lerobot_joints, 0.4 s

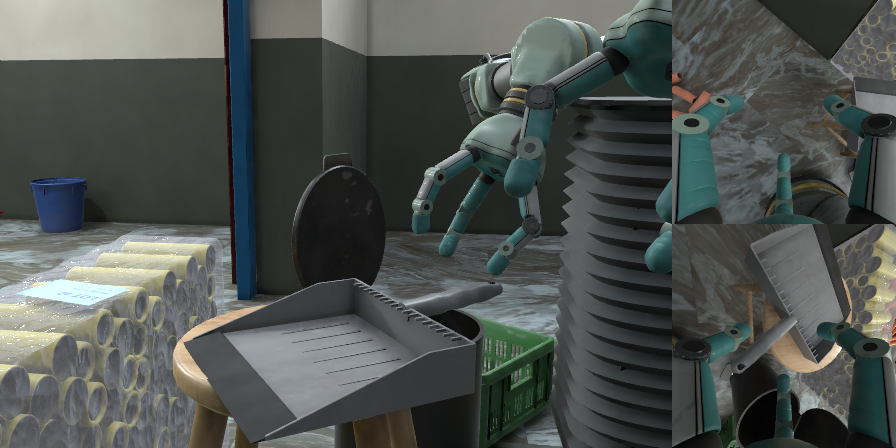R joints 71 -7 -85 102 76 -108 163, 438 202 560, 44 31 -84, 84 -47 27, 84, tips 0 -50 147, 43 25 147, -43 25 147. L joints 130 100 -120 136 99 -116 -125, 350 521 655, 39 36 -85, 89 -36 26, 99, tips 0 58 147, 50 -29 147, -50 -29 147. Torso joints 11. Camera 447 928 722, 17 -97 -19, -99 -17 0
{"right_j1.pos": 70.7, "right_j2.pos": -6.7, "right_j3.pos": -85.4, "right_j4.pos": 101.9, "right_j5.pos": 76.0, "right_j6.pos": -108.1, "right_j7.pos": 163.2, "right_grip.pos": 59, "right_thumb_x.pos": 0.0, "right_thumb_y.pos": -50.0, "right_thumb_z.pos": 146.8, "right_index_x.pos": 43.3, "right_index_y.pos": 24.8, "right_index_z.pos": 146.8, "right_middle_x.pos": -43.4, "right_middle_y.pos": 24.8, "right_middle_z.pos": 146.8, "left_j1.pos": 129.7, "left_j2.pos": 99.6, "left_j3.pos": -119.6, "left_j4.pos": 136.1, "left_j5.pos": 99.5, "left_j6.pos": -115.8, "left_j7.pos": -125.4, "left_grip.pos": 70, "left_thumb_x.pos": 0.0, "left_thumb_y.pos": 57.8, "left_thumb_z.pos": 146.8, "left_index_x.pos": 50.3, "left_index_y.pos": -28.9, "left_index_z.pos": 146.7, "left_middle_x.pos": -49.6, "left_middle_y.pos": -28.9, "left_middle_z.pos": 146.8, "t1.pos": 11.1}

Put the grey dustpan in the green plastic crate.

{"right_j1.pos": 70.8, "right_j2.pos": -6.6, "right_j3.pos": -85.3, "right_j4.pos": 102.2, "right_j5.pos": 76.2, "right_j6.pos": -108.3, "right_j7.pos": 163.4, "right_grip.pos": 59, "right_thumb_x.pos": 0.0, "right_thumb_y.pos": -50.3, "right_thumb_z.pos": 146.8, "right_index_x.pos": 43.7, "right_index_y.pos": 24.9, "right_index_z.pos": 146.8, "right_middle_x.pos": -43.7, "right_middle_y.pos": 24.9, "right_middle_z.pos": 146.8, "left_j1.pos": 129.5, "left_j2.pos": 99.3, "left_j3.pos": -119.6, "left_j4.pos": 136.3, "left_j5.pos": 99.5, "left_j6.pos": -115.9, "left_j7.pos": -125.0, "left_grip.pos": 70, "left_thumb_x.pos": 0.0, "left_thumb_y.pos": 58.0, "left_thumb_z.pos": 146.8, "left_index_x.pos": 50.6, "left_index_y.pos": -29.0, "left_index_z.pos": 146.7, "left_middle_x.pos": -49.9, "left_middle_y.pos": -29.2, "left_middle_z.pos": 146.8, "t1.pos": 11.1}
